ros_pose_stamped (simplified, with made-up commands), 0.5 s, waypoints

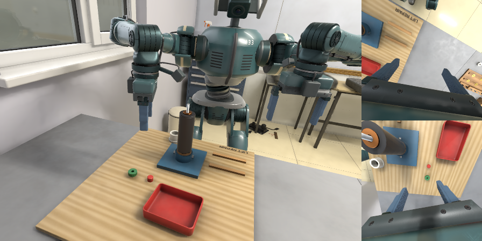R 551 -270 200, 0 -1 -100, 99 11 0, 74. L 510 132 230, 0 0 -100, 0 100 0, 110. Base. Camera 1045 -143 456, -89 -6 -45, -10 99 7
right_pose: {position: {x: 0.5511, y: -0.2699, z: 0.1997}, orientation: {x: 0.669, y: 0.744, z: -0.002, w: 0.002}}
right_gripper: {position: 0.0740}
left_pose: {position: {x: 0.5105, y: 0.1322, z: 0.2298}, orientation: {x: 0.000, y: -1.000, z: 0.000, w: 0.000}}
left_gripper: {position: 0.1100}
base: {forward: 0.0000, left: 0.0000, turn_left: 0.000}

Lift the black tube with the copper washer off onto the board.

right_pose: {position: {x: 0.4974, y: -0.1895, z: 0.2596}, orientation: {x: 0.839, y: 0.544, z: -0.003, w: 0.000}}
left_pose: {position: {x: 0.5104, y: 0.1322, z: 0.2300}, orientation: {x: 0.000, y: -1.000, z: 0.000, w: 0.000}}
base: {forward: -0.0002, left: -0.0002, turn_left: 0.000}
